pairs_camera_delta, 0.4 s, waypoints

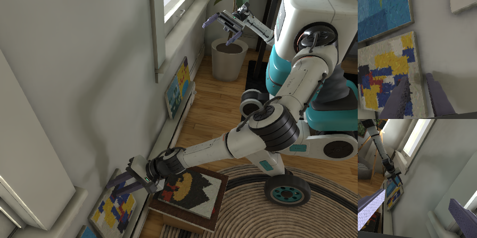R 176 -397 1106, -60 59 -54, -76 -63 14, 128. L -216 236 809, -80 43 41, -59 -70 -41, 36. Camera 1148, 0 -74 -67

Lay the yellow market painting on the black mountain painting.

R: position x=+0 y=+0 z=+0 | L: position x=-5 y=+4 z=+8 rotation rx=-0.1 ry=-0.1 rz=+0.0
